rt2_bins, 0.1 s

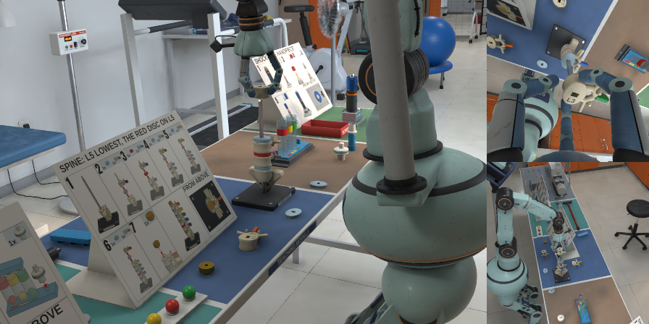R 317 -45 294, -1 -8 -100, -10 -99 8, 41, tips 0 -24 144, 28 11 146, -29 13 146. Base. Camera -329 1204 590, 46 -83 -32, -88 -47 -5

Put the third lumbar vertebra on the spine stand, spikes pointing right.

0 128 127 123 117 129 128 209 128 128 128 128 128 128 128 128 128 128 128 128
